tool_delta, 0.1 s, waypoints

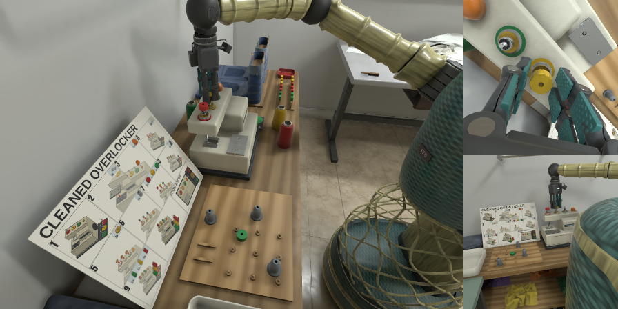R -73 373 719, 0 100 0, 31 0 -95, 36. Base. Camera 617, 0 66 75, 100 0 0

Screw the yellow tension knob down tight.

R500500500500500501485 B500500500
